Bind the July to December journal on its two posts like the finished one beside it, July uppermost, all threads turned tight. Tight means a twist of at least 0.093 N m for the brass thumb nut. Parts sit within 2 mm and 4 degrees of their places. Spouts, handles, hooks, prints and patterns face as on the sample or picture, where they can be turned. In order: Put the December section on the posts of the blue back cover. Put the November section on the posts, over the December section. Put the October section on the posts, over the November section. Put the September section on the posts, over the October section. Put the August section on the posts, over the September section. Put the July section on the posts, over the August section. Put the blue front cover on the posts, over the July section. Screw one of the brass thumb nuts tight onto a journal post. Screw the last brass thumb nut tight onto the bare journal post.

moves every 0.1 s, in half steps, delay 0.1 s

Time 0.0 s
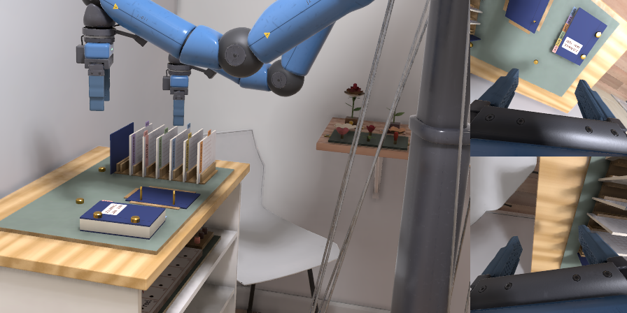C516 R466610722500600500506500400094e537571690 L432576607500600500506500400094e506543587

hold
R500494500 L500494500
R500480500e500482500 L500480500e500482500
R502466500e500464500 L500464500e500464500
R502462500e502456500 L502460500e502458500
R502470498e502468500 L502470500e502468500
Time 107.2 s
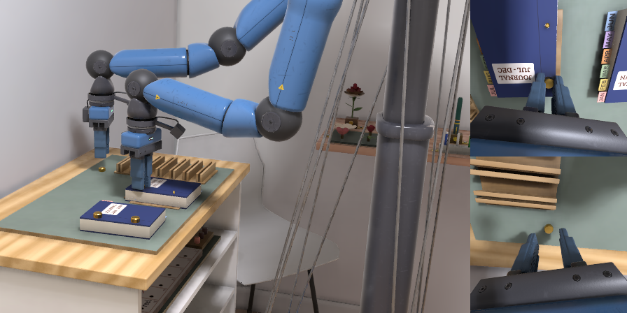C516 R420625678500600500501500400036e498552686 L452627623500600500446500416016e526576593

L500500502500610498500
L500500502500610498500
L500500500500610500500
L500500500500610500500
L500500500500610500500
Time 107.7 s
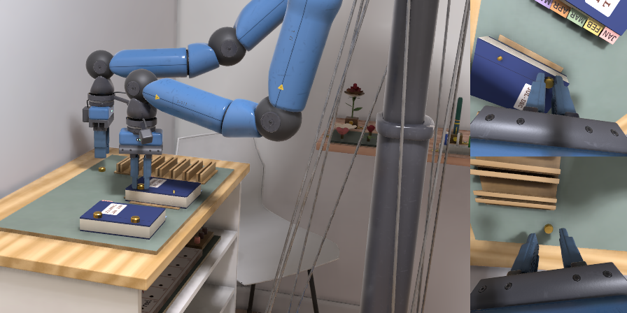C516 R420625678500600500501500400036e498552686 L452627623500600500400500505016e526576593

L500500500500610500500
L502500500500608500500
L502500500500610500500
L502500500500608500500
L502500500500600500500
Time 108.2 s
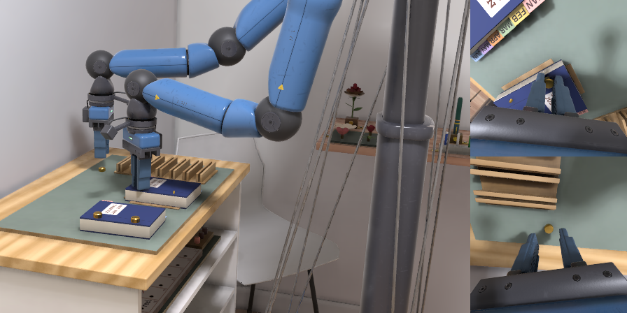C516 R420625678500600500501500400036e498552686 L452627623500600500454500589016e526576593

L502500500500584500500
L502500500500550500500
hold
L502500500500502500500
hold
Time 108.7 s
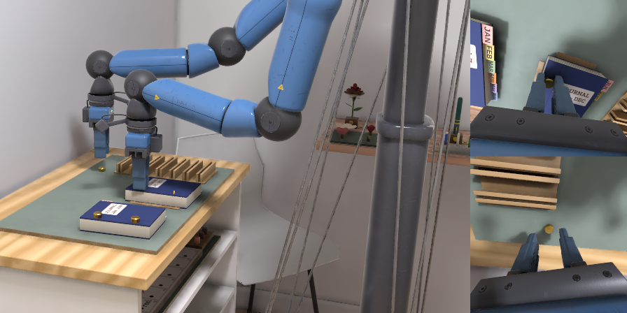C516 R420625678500600500501500400036e498552686 L452627623500600500513500599016e526576593

R500500500500496500500 L502500500500498500511
R502500500500478500500 L502500500500490500500
R502498500500454500500 L502500500500476500500
R500498500500430500500 L502500500500446500500
R500498500500412500500 L500500500500414500500
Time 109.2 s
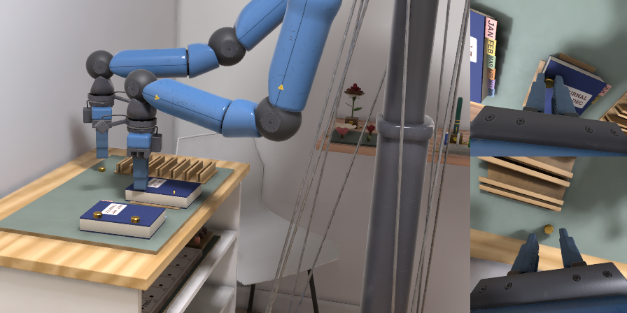C516 R420625678500600500526500403036e498552686 L452627623500600500498500600016e526576593

R500500500500404502500 L500500500500398500500
R500500500500402502500 L500500500500392500500
R500500500500402500500 L500500500500392500500
R500498500502402500500 L500500500500390498500
R500500500502402500500 L500500500500390498500
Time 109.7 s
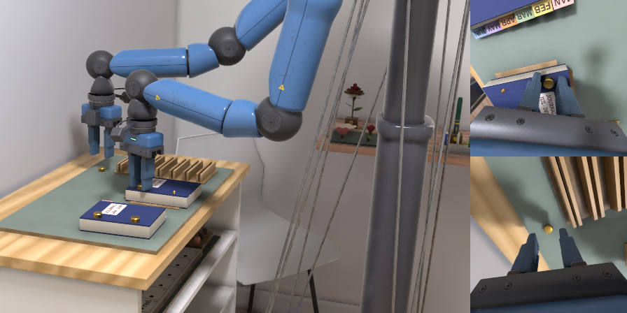C516 R420625678500600500592500462036e498552686 L452627623500600500416500554027e526576593

R502500498500402500500 L500498500500390500500
R502498500500402500500 L500498500500390500500
R502498500500402500500 L500500500500390500500
R500500500500402500500 L500500500500390500500
R500500500500404500500 L502500500500390500500
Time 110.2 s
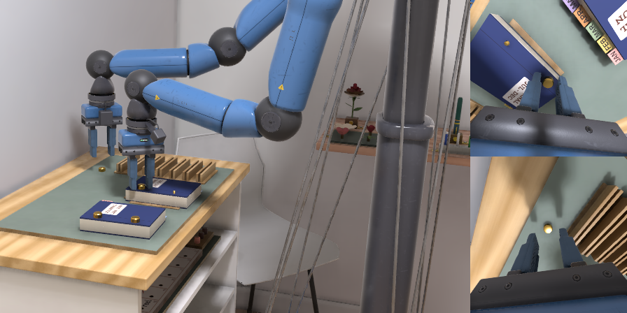C516 R420625678500600500586500552036e498552686 L452627623500600500411500454027e526576593

R500500500500404500500 L500500500500392498500
R500500500500406500500 L500500500500392498500
R500498500500420500500 L500498500500390500500
R500498500500440500500 L502498500500390500500
R500500500500468500500 L502500500500390500500
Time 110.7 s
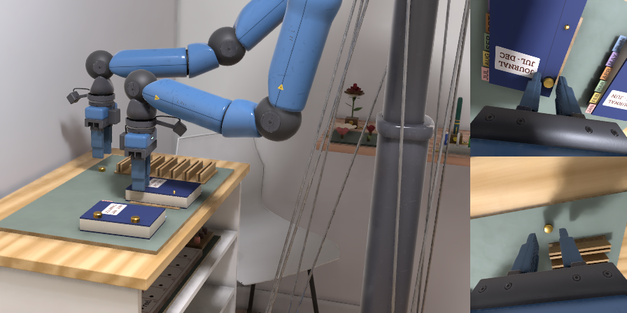C516 R420625678500600500519500598036e498552686 L452627623500600500495500400027e526576593

L500500500500390500500
L500500500500390500500
L500500500500390500500
L500500500500390500500
L500498500500392500500
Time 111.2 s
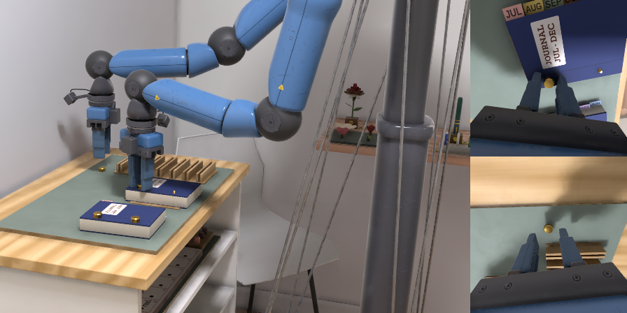C516 R420625678500600500511500599036e498552686 L452627623500600500584500446027e526576593

L500498500500392500500
L500500500500390500500
L502500500500390500500
L502498500500392500500
L500500500500400500500
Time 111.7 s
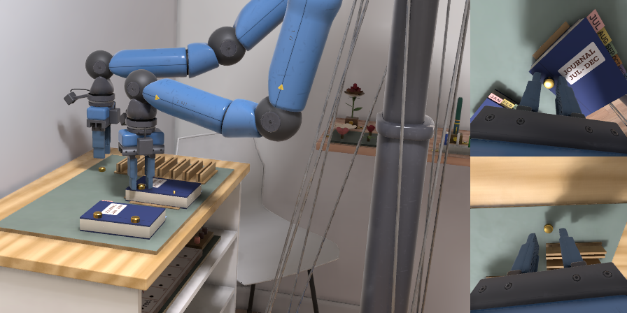C516 R420625678500600500511500599036e498552686 L452627623500600500589500545027e526576593

L500500500500418500473
hold
L500498500500506500500
L500500500500552500500
L500500500500586500500
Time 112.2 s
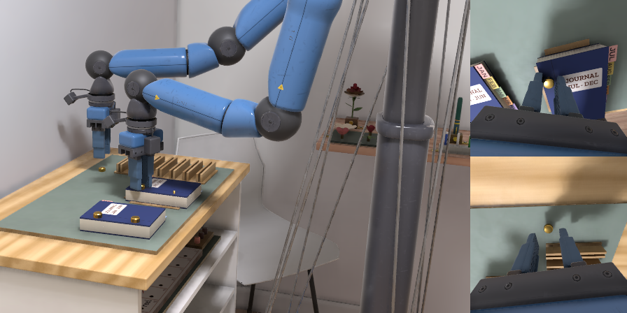C516 R420625678500600500511500599036e498552686 L452627624500600500568500574017e526576593

L500500498500602500500
L500500498500608500500
L500500500500610500500
L500500500500610500500
L500500500500610500500
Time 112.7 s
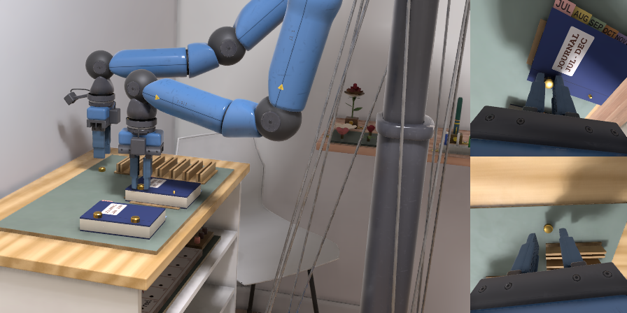C516 R420625678500600500511500599036e498552686 L452627623500600500599500484017e526576593

L500500500500610500500
L500500500500610500500
L500500500500610500500
L500500500500610500500
L500500500500610500500
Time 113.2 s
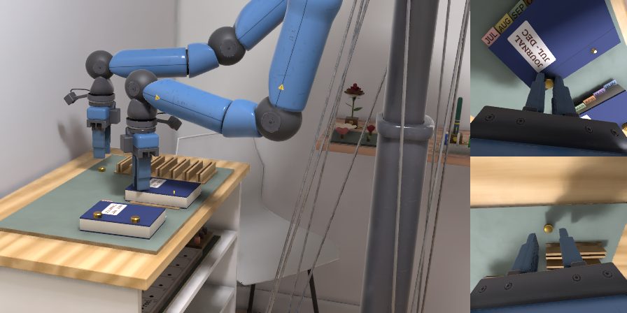C516 R420625678500600500511500599036e498552686 L452627623500600500536500407017e526576593

L498500500500608500500
L498500500500608500500
L500500502500610500500
L500500502500610500500
L500500500500610500500
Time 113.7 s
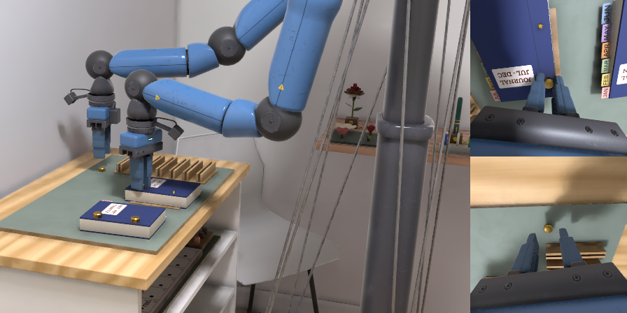C516 R420625678500600500511500599036e498552686 L452627623500600500437500422017e526576593

L500500500500610500500
L500500500500610500500
L502502500500610500500
L502502500500610500500
L502502500500610500500
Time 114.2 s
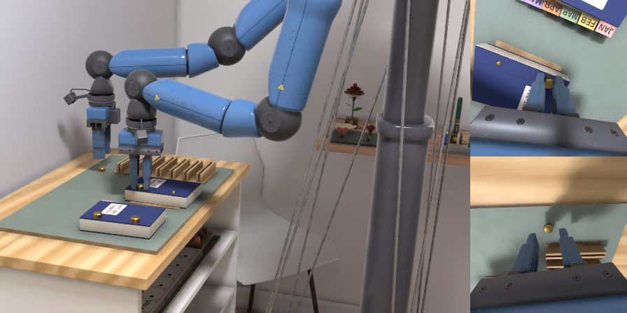C516 R420625678500600500511500599036e498552686 L452627623500600500401500515017e526576593

L502502500500610500500
L502502500500610500500
L502502500500610500500
L502502500500608500500
L502502500500598500500
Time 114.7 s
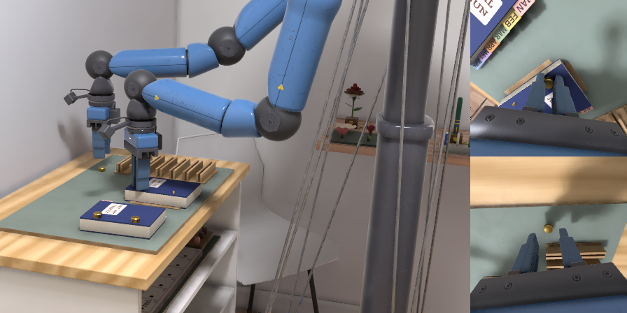C516 R420625678500600500511500599036e498552686 L452627623500600500464500593017e526576593

L502502500500584500500
L502502498500550500500
L502502498500518500500
hold
hold
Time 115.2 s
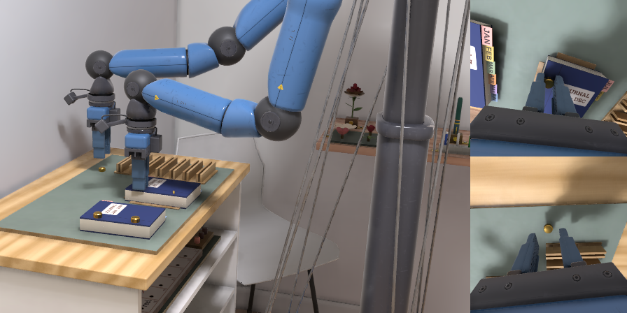C516 R420625678500600500511500599036e498552686 L452627624500600500514500599017e526576593

R500508500 L502502498500488500510
R500518500 L502502498500474500500
R500526500 L502502498500444500500
R500532498 L502502498500412500500
R500530498 L502500500500396500500
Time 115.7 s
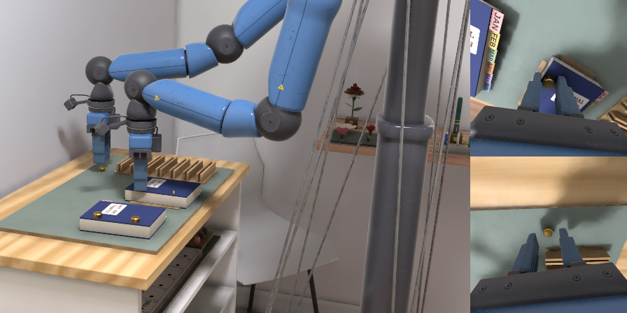C516 R420630678500600500511500599036e497550686 L452627623500600500483500598027e526576593

R500524500 L502498500500392500500
R500516500 L500498500500392500500
R500510500500500502464 L500500500500390500500
L500500500500390500500
L502500500500390500500
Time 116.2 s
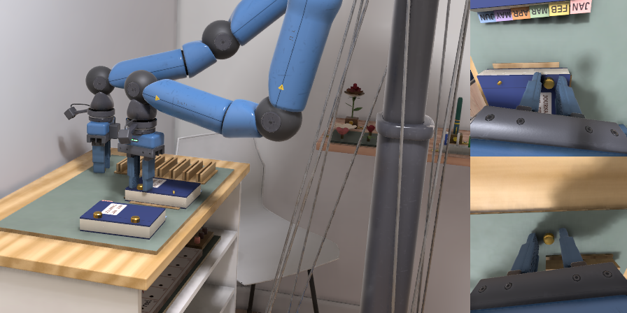C516 R420635678500600500511500599036e494548686 L452627623500600500407500535027e526576593

L500498500500390500500
L500498500500390500500
L500500500500390500500
L500500500500390500500
L500500500500392500500
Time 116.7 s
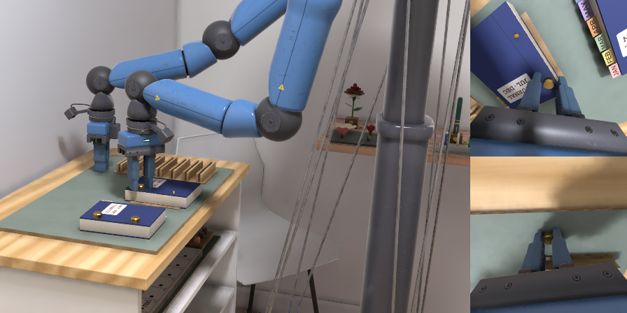C516 R420635678500600500511500599016e495548686 L452627623500600500423500437027e526576593

L500500500500392500500
L502500500500390500500
R502498500 L502498500502390500500
R502488500 L500498500502390500500
R500474500 L500500500500390500500
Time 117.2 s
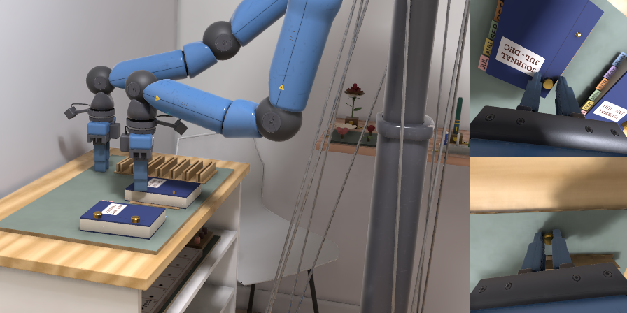C516 R420634678499600500511500599016e495548686 L452627623500600500515500401027e526576593

R500456500 L500500500500390500500
R500444500 L500500500500392500500
R502452500 L500498500500400500500
R500466500 L502498500500418500473
R500484500
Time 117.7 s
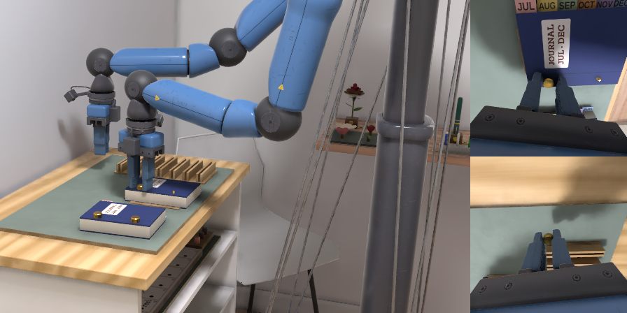C516 R420623678499600500511500599016e499552686 L452627623500600500591500458027e526576593

L500500500500506500500
L500500500500552500500
L500500500500586500500
L500500500500602500500
L500500500500608500500
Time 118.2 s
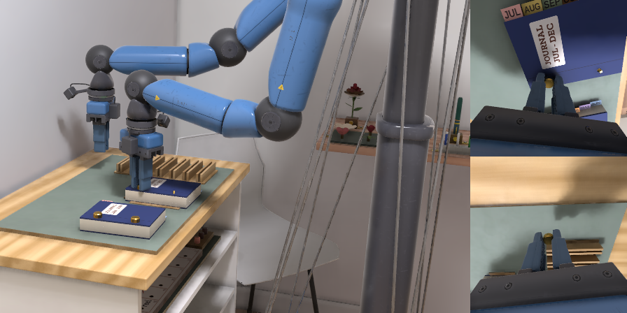C516 R420621678500600500511500599016e499552686 L452627623500600500571500429016e526576593

L500500500500610500500
L502500500500610500500
L502500500500610500500
L500500500500610500500
L500500500500610500500
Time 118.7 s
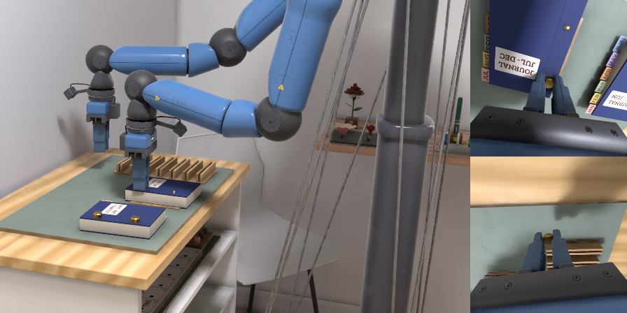C516 R420621678500600500511500599016e499552686 L452627623500600500474500403016e526576593

L500500500500610500500
L500500500500610500500
L500500498500610500500
L500500498500610500500
L500500500500610500500
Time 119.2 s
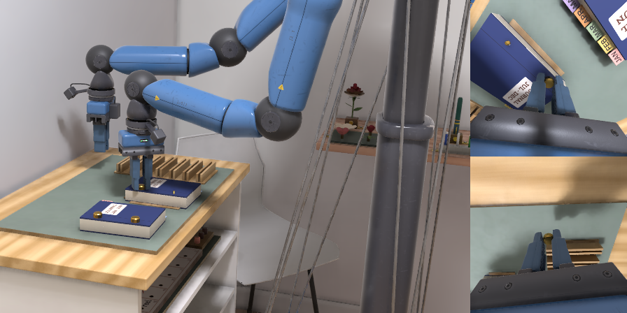C516 R420621678500600500511500599016e499552686 L452627623500600500403500474016e526576593

L500500500500610500500
L500500500500610500500
L500500500500610500500
L500500500500610500500
L500500500500610500500
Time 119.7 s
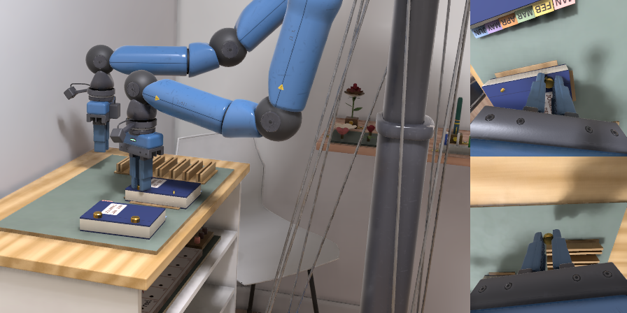C516 R420621678500600500511500599016e499552686 L452627623500600500429500570016e526576593

L500500500500610500500
L500500500500602500500
L500500500500586500500
L500500500500552500500
hold
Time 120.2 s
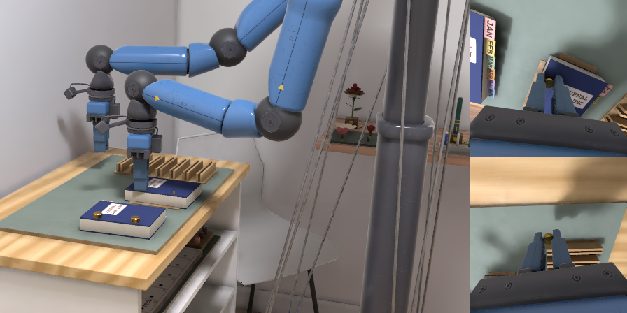C516 R420621678500600500511500599016e499552686 L452627623500600500509500600016e526576593

hold
hold
L500500500500502500507
hold
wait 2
L500500500500510500500
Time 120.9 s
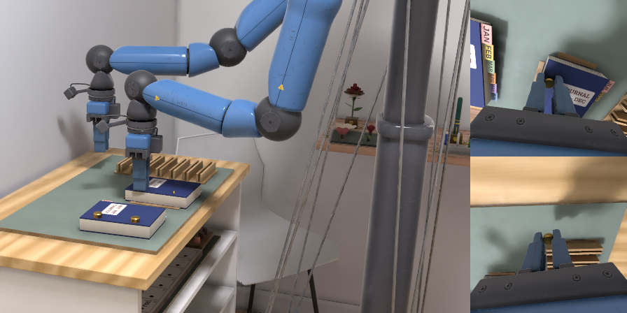C516 R420621678500600500511500599016e499552686 L452627623500600500513500599016e526576593

L500500500500518500500
L500500500500514500500
hold
hold
L500500500500492500511
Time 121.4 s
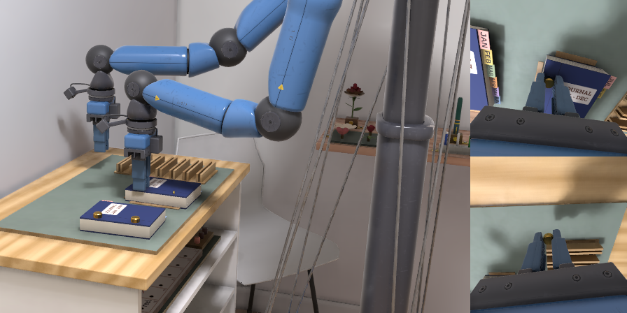C516 R420621678500600500511500599016e499552686 L452627623500600500521500598016e526576593

L500500500500476500500
L500500500500446500500
L500500500500414500500
L500500500500398500500
L500500500500392500500
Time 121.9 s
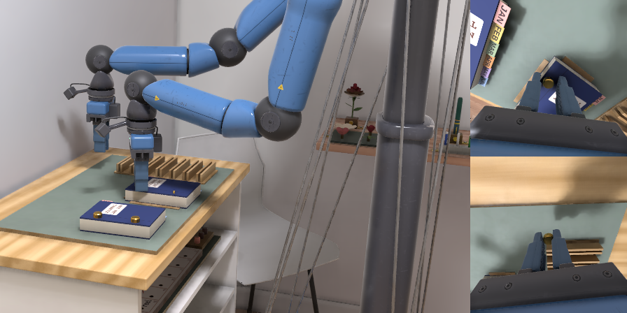C516 R420621678500600500511500599016e499552686 L452628623500600500471500596027e526576593

L500500500500392500500
L502500500500390500500
L502500498500390500500
L500498500500392500500
L500498500500406500500
